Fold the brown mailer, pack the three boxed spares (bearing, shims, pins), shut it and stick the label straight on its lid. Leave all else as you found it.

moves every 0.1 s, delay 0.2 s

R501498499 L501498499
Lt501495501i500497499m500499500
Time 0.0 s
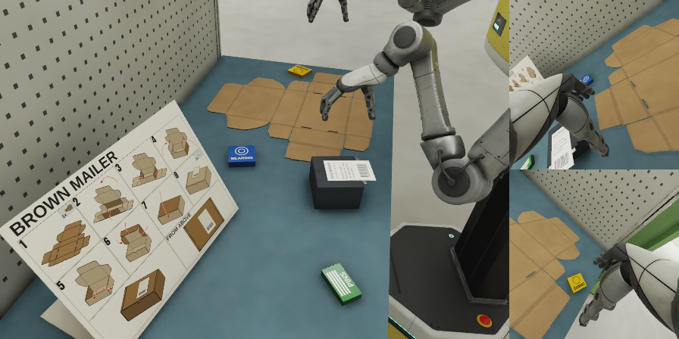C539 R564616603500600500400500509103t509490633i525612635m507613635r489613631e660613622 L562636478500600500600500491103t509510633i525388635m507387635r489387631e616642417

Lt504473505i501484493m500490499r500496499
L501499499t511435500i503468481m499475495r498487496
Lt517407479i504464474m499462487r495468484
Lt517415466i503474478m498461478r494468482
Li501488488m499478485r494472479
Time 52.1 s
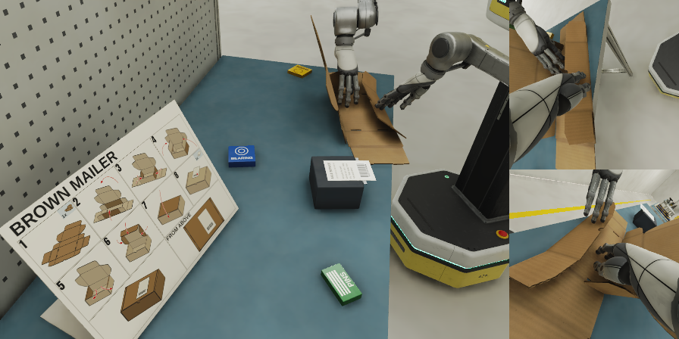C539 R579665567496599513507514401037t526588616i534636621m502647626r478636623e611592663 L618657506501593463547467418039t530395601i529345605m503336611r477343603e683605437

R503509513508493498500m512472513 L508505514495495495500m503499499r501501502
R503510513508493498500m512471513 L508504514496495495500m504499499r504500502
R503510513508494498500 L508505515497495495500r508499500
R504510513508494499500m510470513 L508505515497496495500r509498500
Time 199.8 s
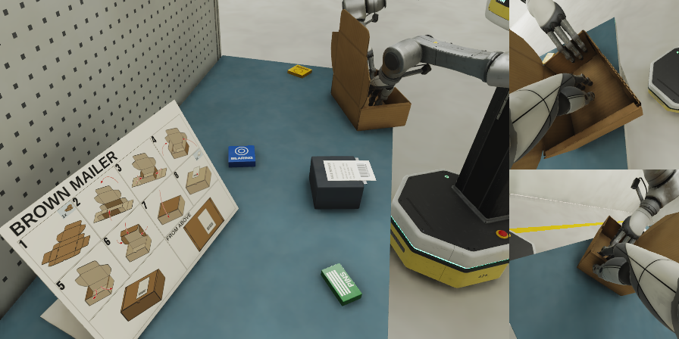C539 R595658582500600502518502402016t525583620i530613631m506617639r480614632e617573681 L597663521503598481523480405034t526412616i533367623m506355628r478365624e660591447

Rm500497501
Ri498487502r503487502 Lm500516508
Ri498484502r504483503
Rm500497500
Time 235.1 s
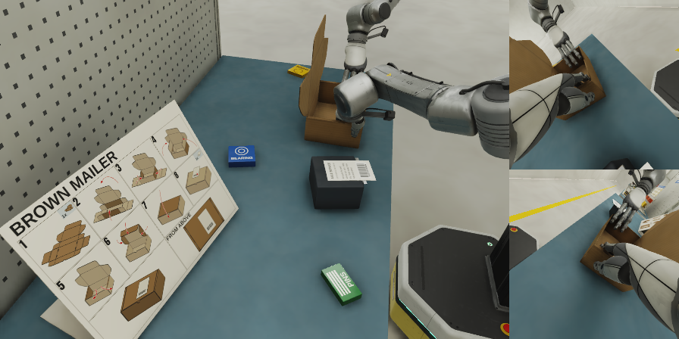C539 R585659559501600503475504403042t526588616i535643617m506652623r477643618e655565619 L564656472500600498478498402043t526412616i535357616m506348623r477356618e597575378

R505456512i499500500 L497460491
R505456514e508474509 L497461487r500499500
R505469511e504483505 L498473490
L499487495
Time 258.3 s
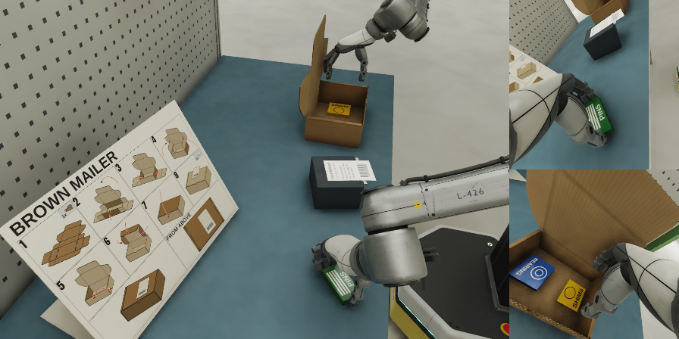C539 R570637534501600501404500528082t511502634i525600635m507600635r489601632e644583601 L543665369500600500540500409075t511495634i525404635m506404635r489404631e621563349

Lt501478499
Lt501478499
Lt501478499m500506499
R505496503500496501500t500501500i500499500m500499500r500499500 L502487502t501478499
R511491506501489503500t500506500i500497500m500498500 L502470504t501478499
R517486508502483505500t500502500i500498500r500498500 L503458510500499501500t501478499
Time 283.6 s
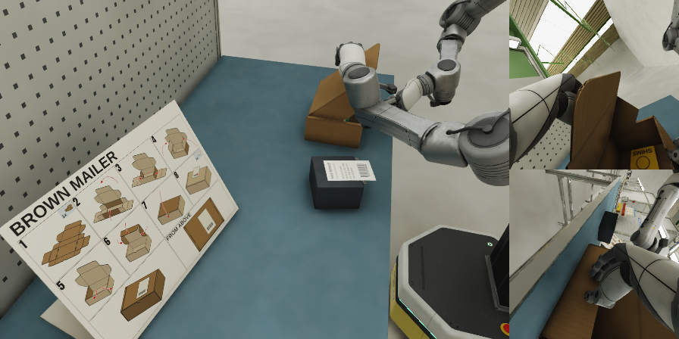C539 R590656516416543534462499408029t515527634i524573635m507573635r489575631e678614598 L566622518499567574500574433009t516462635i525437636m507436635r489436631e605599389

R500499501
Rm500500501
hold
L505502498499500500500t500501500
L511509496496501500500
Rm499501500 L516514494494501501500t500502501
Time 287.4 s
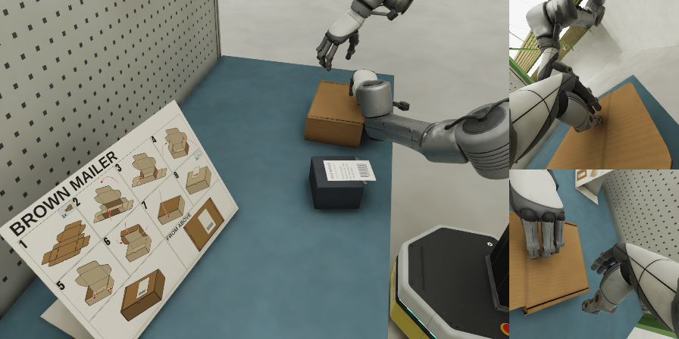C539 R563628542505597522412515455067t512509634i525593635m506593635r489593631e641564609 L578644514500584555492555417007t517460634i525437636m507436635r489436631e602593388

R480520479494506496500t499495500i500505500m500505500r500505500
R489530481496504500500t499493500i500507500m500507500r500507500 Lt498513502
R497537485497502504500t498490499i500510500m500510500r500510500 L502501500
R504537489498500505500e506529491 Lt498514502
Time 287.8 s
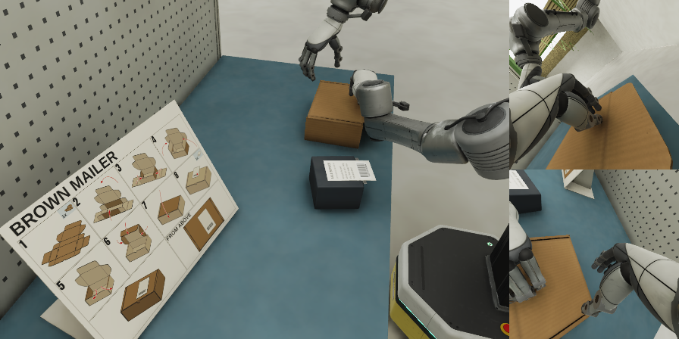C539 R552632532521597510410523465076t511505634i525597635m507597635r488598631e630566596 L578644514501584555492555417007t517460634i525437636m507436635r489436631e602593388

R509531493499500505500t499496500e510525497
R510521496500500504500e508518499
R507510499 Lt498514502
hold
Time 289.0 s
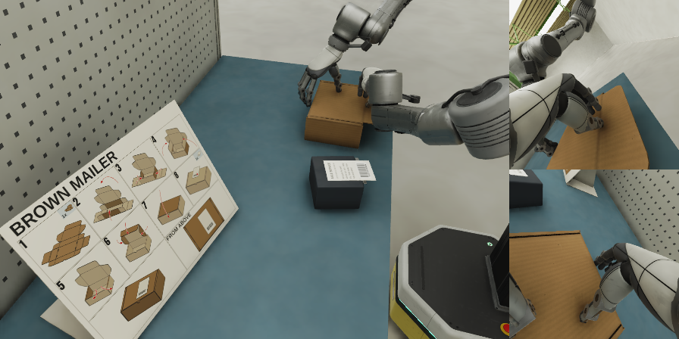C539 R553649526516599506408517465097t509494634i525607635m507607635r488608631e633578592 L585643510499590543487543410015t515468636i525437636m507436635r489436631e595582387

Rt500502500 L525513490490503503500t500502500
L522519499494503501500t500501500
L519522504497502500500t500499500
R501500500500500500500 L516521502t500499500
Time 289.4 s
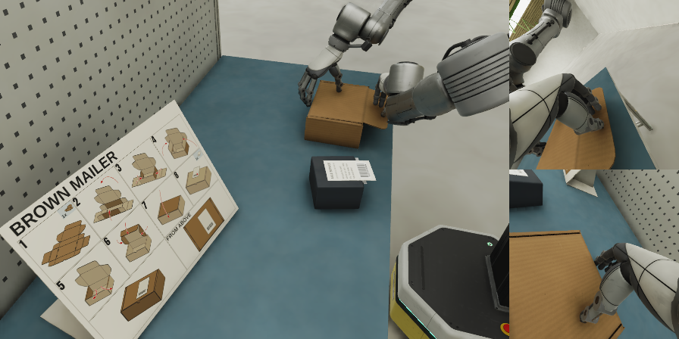C539 R553649526516599506408517465097t509494633i525607635m507607635r488608631e633578592 L596648504496596528481527406017t515469635i525436636m507436635r489435632e587565390

R501500499501499499500 L513518499t500498500
R500498499501499497500 L514516497t501496499
R499497499502500494500 L512511497t501495499
R497494499504501490500t500502501 L509506498r499499501
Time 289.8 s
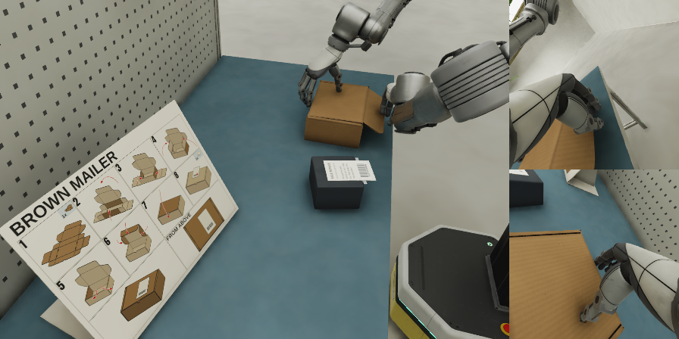C539 R553649526517598508408519465096t509494633i525607635m507607635r488608631e632578591 L602655504496596527480526406015t515468635i525436636m507436635r489436631e587569393

R496493498505500487500t500500501 L503498500
R495491498506500486500t500499500 L497491502
R496491498505500486500 L492486504
R497492498505500487500 L488484505
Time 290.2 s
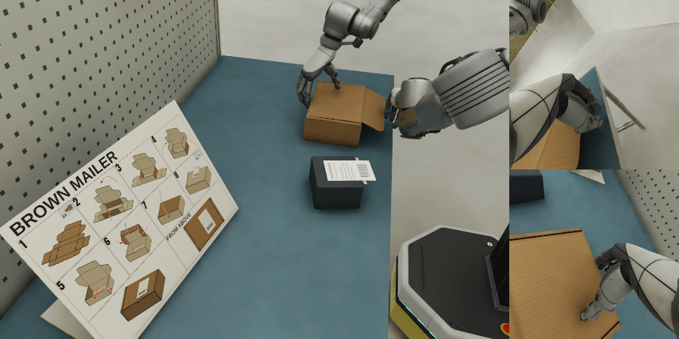C539 R552648526532594513412534467096t510495634i524608635m507607635r488608631e627573586 L605657503497596527480526406011t516463634i525436636m507436635r489435632e588572393

R498494498504500488500i501494502 L485483506
R499495498504499490500i502491503 L482483507r499501500
R501496498503499492500i503487504 L480485508
R502498498502499493500i503484504 L479486508
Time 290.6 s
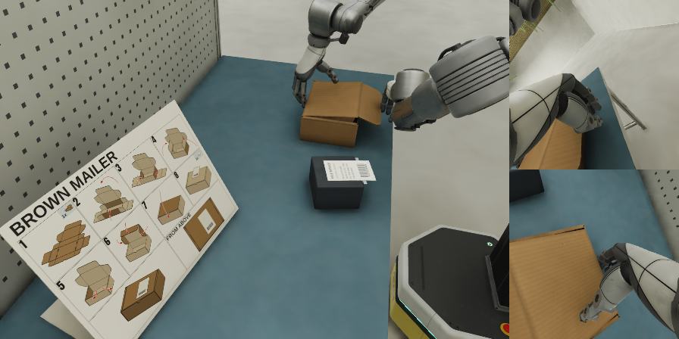C539 R550645525548586518419551471101t509495634i522617632m506608635r488608631e619568574 L601652505497596527479526406011t516463634i525436636m507436635r489435632e586567394

R503498499502499495500i503482504m500498500 L480487508
R503498500501499497500i503482504m500499500 L480488508
R504498500i503484503 L481489508r500500499
R504498501499499501500 L482490508
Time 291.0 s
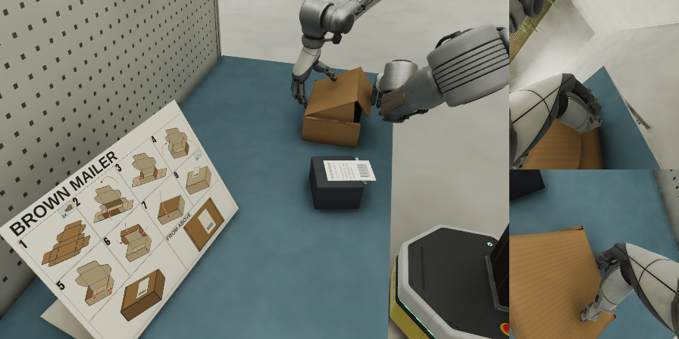C539 R550644525554581521424558472097t509495634i524610634m506607635r488608631e616566566 L593648507497596527479526406011t516463634i525436636m507436635r488435632e585563395

R505499502498499504500 L484492507
R506501503497499508500 L488494506
R508503503496500511500i500494501 L494496504
R510505503494500515500i500497501 L501498501
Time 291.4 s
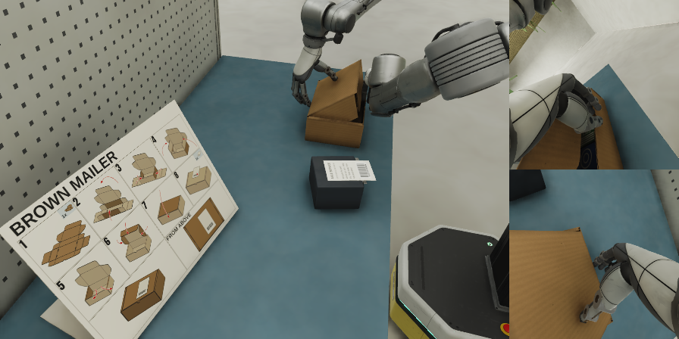C539 R550644525552583520422556471095t509493633i526601636m506607635r488608631e617566568 L586645509497596527479525406011t516463634i525436636m507436635r489435631e584561397

R510506504494499515500t501504501i500499501e520513533 L508499499
R510507504494499514500i500501500e519513528 L514499497
R508508503495500510500t501506501i500502499 L513498498r499499501
Rt501506501i500502499
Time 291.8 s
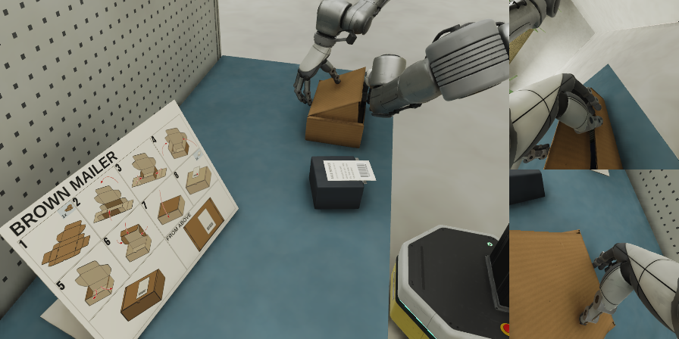C539 R551645525536592516414539468096t509492633i526601637m506607635r488608631e622569580 L587646508497596527479525406011t516463634i525436636m507436635r489436631e584562397

Rt501506501i500502499
Ri500502500
R502500501i500503500 L501498500
Lr501500500
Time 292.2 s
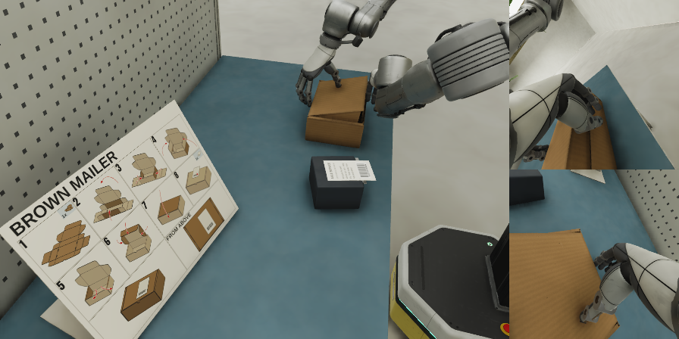C539 R552647526531594512412533467095t509494633i525604636m506607635r488608631e626571585 L590646508497596527480526406011t516463634i525436636m507436635r488435631e584561396

hold
L502498502
Rt501506502i499501500
hold
hold
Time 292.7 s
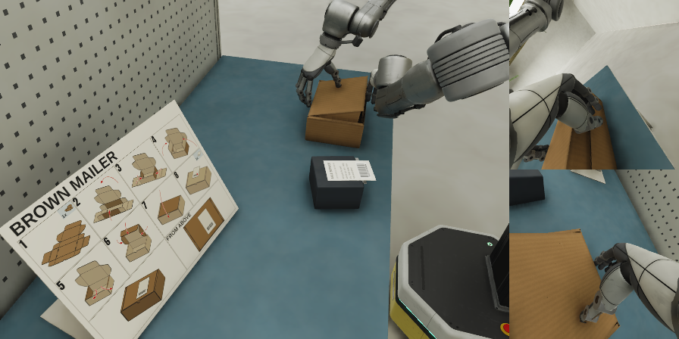C539 R552647526531594512412533467096t509494633i526607636m506607635r488608631e626571585 L590646508497596527480526406011t516463634i525436636m507436635r489435632e584561396

hold
R502503502498499506500 L516489498500499500500
R503505503496498511500 L528480493500496500500t500501500i500499500m500498500r500499500
R506506503495498514500 L524482481503491502500e505489480
R506505503495498514500 L511490469506486504500i500499500e518507460
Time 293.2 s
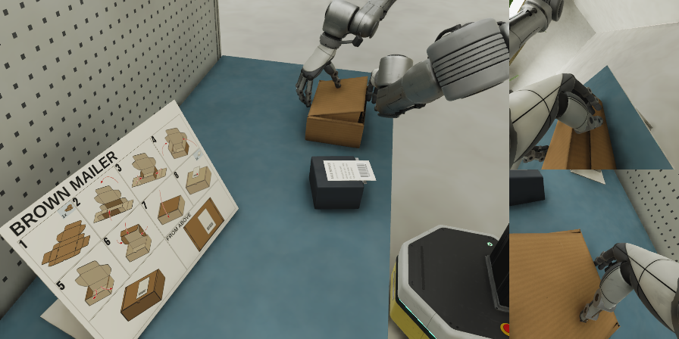C539 R552647526528595512411531466096t509495634i525608636m506607635r488608631e626572586 L592645508497596527480526405011t516463634i525436636m507436635r489435632e584560396

R504504502496499509500t501504500 L502496461507484505500t500502500i500498500m500498500r500498500e529521447
R502500501t500500499m500499500r500499500 L499497460507483505500m500499500e535525446
R500490503t500499500 L499499462508483505500t500502500i500498500m500498500r500498500e537525451
R500477508t500506501i500496500m500496500r500494500 L499499466508482506500e538525457
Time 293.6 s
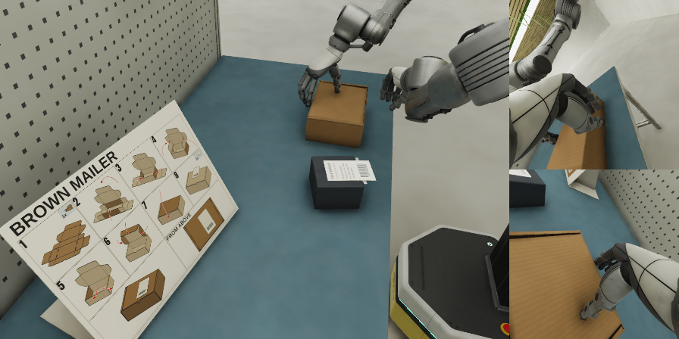C539 R553649526513599506408514463093t510497635i525608636m506607635r488608631e633577592 L598639498487594532495532405014t516464634i525435636m507434635r489434632e589558382

R504468517499500502500t500517501i500490501m500493500r500494500 L500499469508482506500t500502500i500498500m500498500r500498500
R511467526t500520501i500489501m500493500 L501499471507482506500t500501500i500499500
R517470532499499502500t499495498i500502499m500499500r500499500 L500500474507482505500t500503500i500497500m500497500r500497500
R518472534499497502500t499490498i500503499m500498500r500497500 L499501476508483505500t500501500i500499500m500499500r500499500
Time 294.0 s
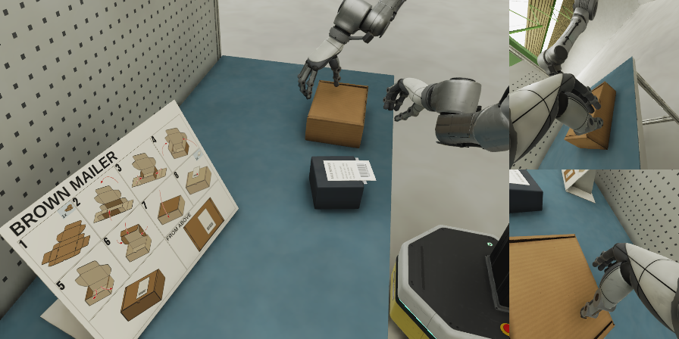C539 R553642529512599506408513463083t511503635i525603636m506603635r488603631e634574597 L596639483472589537516542411018t516466634i525432636m507432635r489432632e604566365

R520478532498494502500t499493498i500500499m500495500r500493500 L498502478508483506500t500503500i500497500m500497500r500497500e524520488
R521484528498490502500t501504499i500492499m500491500r500490500 L498503480507482506500t500501500i500499500m500499500r500499500e520521492
R522490523498487502500t501509500i500490500m500489500r500489500 L498503482507482506500t500503500i500497500m500497500r500497500e518523496
R523492520498484502500t502510500i500489500m500489500r500489500 L498503483507482506500t500501500i500499500m500499500r500499500e519525498
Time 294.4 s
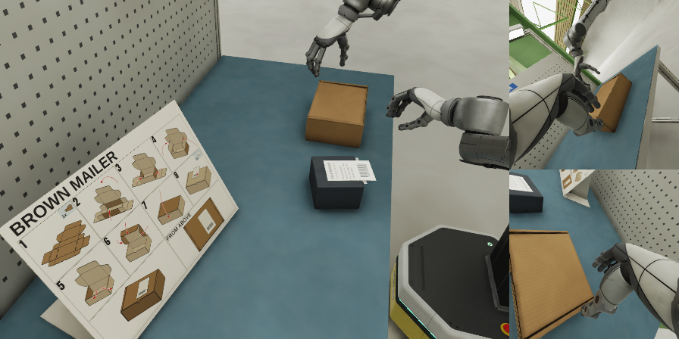C539 R559631542508600504409509459081t511502634i525601636m506598635r489598631e644567610 L595638473457582537533553422022t515469634i525430636m507430635r489429632e616573356

R524494519498483502500t502511501i500489500m500489500r500489500 L498503483508482506500t500503500i500497500m500497500r500497500e518526500
R524494518498482502500t502511501i500489500m500489500r500489500 L498504483508482506500t500501500i500499500m500499500r500499500
R523495519498482502500t502510500i500489500m500489500r500489500 L497504483507482506500t499503500i500497500m500497500r500497500
R521495518498484501500t502509500i500489500m500489500r500489500e515480512 L497504482507482506500t500501500i500499500m500499500r500499500
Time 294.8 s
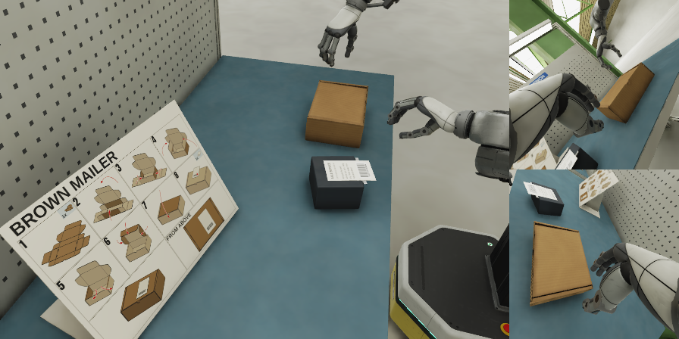C539 R568628551503600503420505440056t513514634i525588635m506585635r489584631e654560620 L593639466442574533546564438027t515471634i525428636m507427635r489427632e624581354

R515496512498490500500t502510500i500489500m500489500r500489500 L497504481507482506500t499503500i500497500m500497500r500497500
R507497504499496500500t502509500i500489500m500490500r500495500 L497504479507482505500t500501500i500499500m500499500r500499500
Rt502510500i500495500m500495500r500495500 L496503478507481505500t499503500i500497500m500497500r500497500
Rt501504500i500495500m500497500r500497500 L496503476507481506500t500501500i500499500m500499500r499500500e516521506
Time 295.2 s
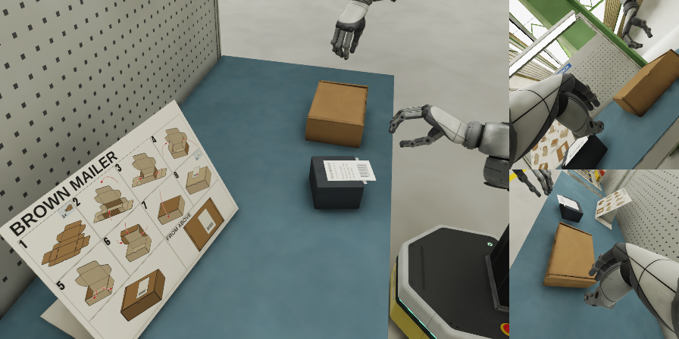C539 R575627557500600501434501425030t514526634i525574635m506571635r489570631e661553625 L591640458430566525554573458032t515473634i525425636m507425635r489424632e631591355

Rt500503500i500496500r500497500 L497503475507482506500t499503500i500497500m500497500r500497500
Ri500499500 L496502474507482506500t500501500i500499500m500499500r500499500
R501499500t501507498i500496498m500497499 L496502473507482505500t499504500i500497500m500497500r500497500
Rt500501500i500499500m500499500 L497502473506483505500
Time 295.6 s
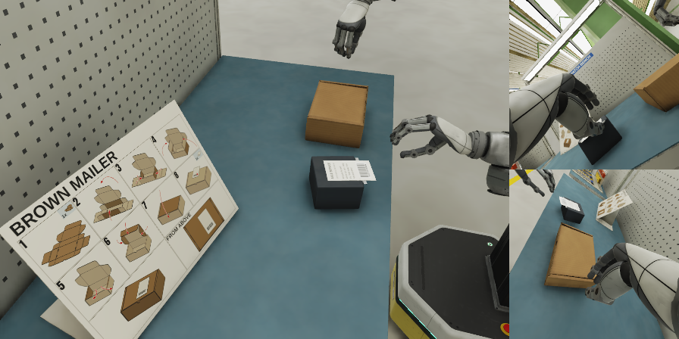C539 R576627557500600501435501424015t516534634i525566636m506565635r489565631e661552625 L589641448420559513556580480036t514475634i525423636m507423635r489422632e638598356

L499502482504488504500
Rt500503499i500498500m500499500 Lt500501500
Rt500500501i501500500m500501500 L500500499
Rt500501500i500501500
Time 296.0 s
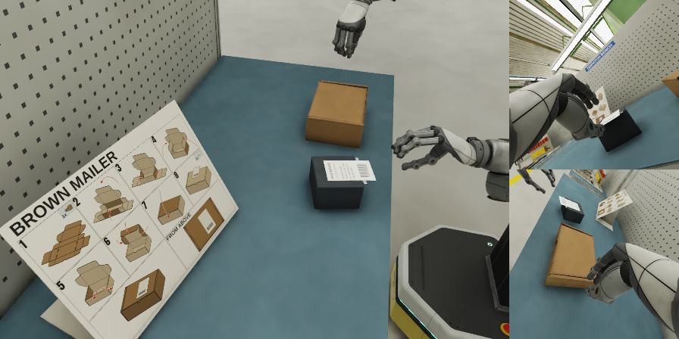C539 R576627557500600501434501424011t516536634i525564635m506563635r489565631e661552625 L588642438415553501553585499043t514479634i525420636m507420635r489419632e645603357

Rt500499501i500501500
hold
R502498499 L501499499
hold
hold
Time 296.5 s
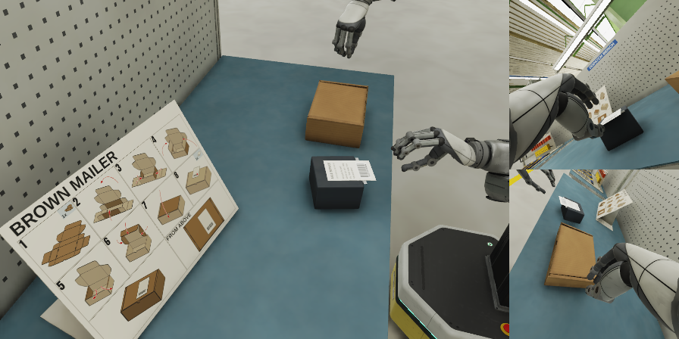C539 R575627557500600501434501424010t516537634i525564635m506564635r489565631e661552625 L588642438415552500552585500043t514479634i525420636m507420635r489419632e645604358

hold
L491507500t500497500i500502500r500502500
L482515500t501493499i499505499m500502500r500504500e490504508
L478517500t501496500i500504500m500503500e488505510
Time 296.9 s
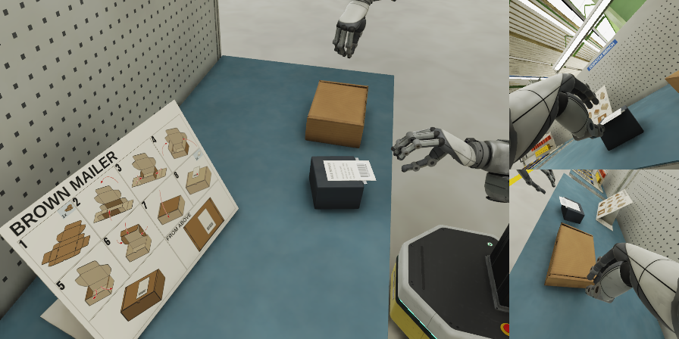C539 R576627557500600501434501424010t516537634i525564635m506564635r489565631e661552625 L587642438415552500552585500043t514479634i525420636m507420635r489419632e645604358

L478515500t500497500i500502500m500501500r500504500e490504509
L479509500t500492498i500505499m500503499r500504500e491503508
L480504500t500499500i500503500m500503500e490501507
L480501500t500497500i500505500m500505500r500505500
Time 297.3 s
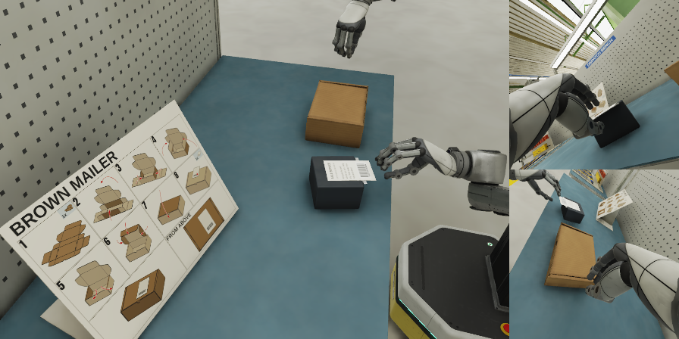C539 R575627557500600501434501424010t516537634i525564635m506564635r489565631e661553625 L578650437415552499552585500035t515474634i525424636m507422635r489424632e641605360

L480500500
L487500500t500497500i500503500m500505500
Lt500499500i500501500m499500500
L501498500t500494499i500504499m500502500
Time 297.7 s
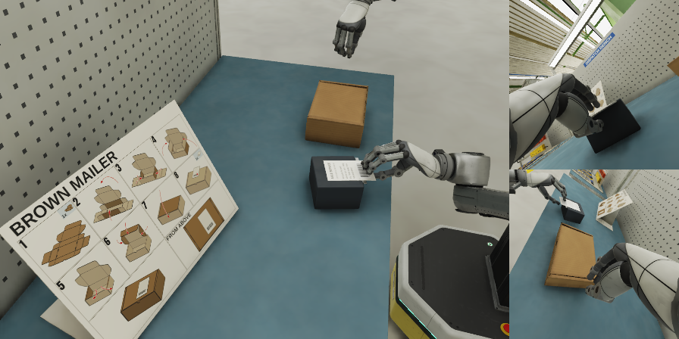C539 R576627557500600501434501424010t516537634i525564635m506564635r489565631e661553625 L569651437415552499552585500026t515470634i525429635m507427635r489429632e637604362

Lt500501500i500501500r500502500
Lt500498500i500504500m500505500r500506500
Lt500498501
Li500504500m500505500r500506500
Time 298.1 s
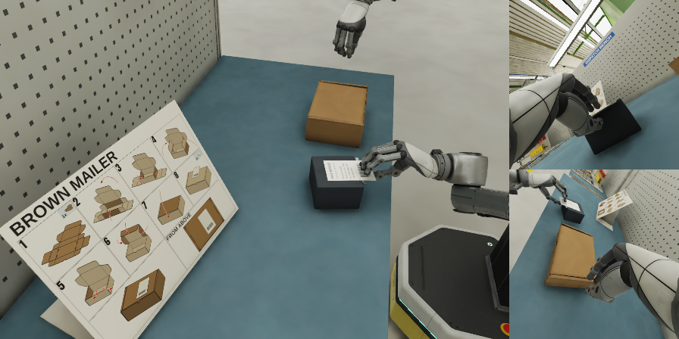C539 R576627557500600501434501424010t516537634i525564635m506564635r489565631e661552625 L569651437415552500552585500021t516467634i525432635m507429635r489431632e637604362

Lt500497500i500504500m500505500r500506500
Lt501496500i500504500m500505500r500506500
Lt501495500i500505500m500505500r500506499
Li500505500m500505500r500502499
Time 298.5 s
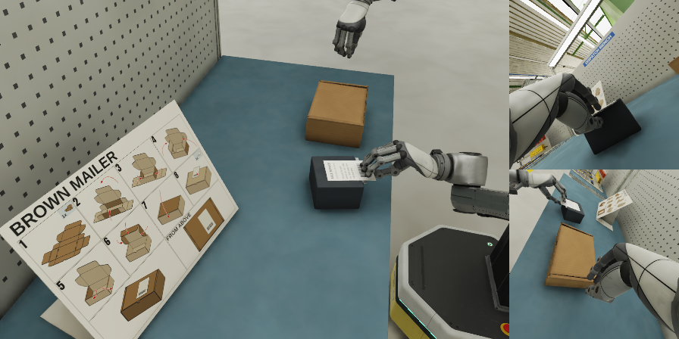C539 R576627557500600501434501424010t516537634i525564635m506564635r489565631e661553625 L569651437415552500552585500012t516465634i525436635m507435635r489439632e637604362

Lt501496500i500499500m500505500
Lt501496500i500499500m500500499
Lt501496500m500499499
Lt501495500
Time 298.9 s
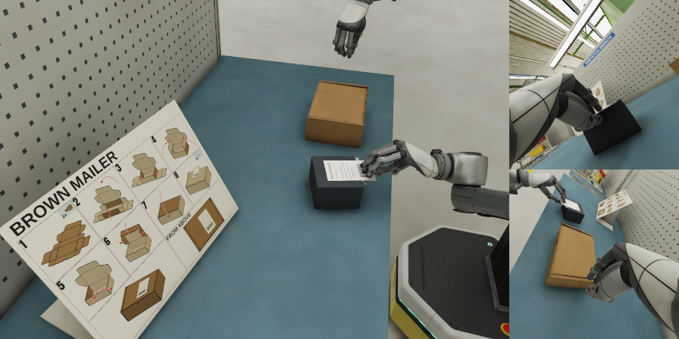C539 R576627557500600501434501424010t516537634i525564635m506564635r489565631e661552625 L569651437415552500552585500005t517460634i525438636m507439636r489441631e637604362

Lt500496499i499504499m500503500
Lt501489496i498509497m500506499r500502499
Lt502482492i498513495m499508497r500503499
Lt502482492m499509496
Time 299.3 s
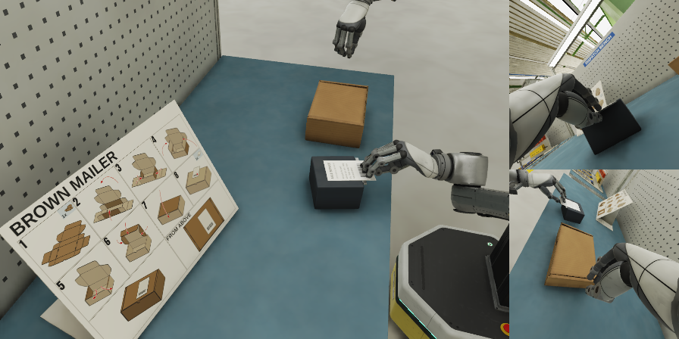C539 R576627557500600501434501424010t516537634i525564635m506564635r489565631e661553625 L569651437415552499552585500003t517457635i525438636m507438636r489441631e637604362

Lt501484493i498513495m499510496r500504499
L501500500500499499500t501485494r500504498
Lt500485494
L501501500t500484493
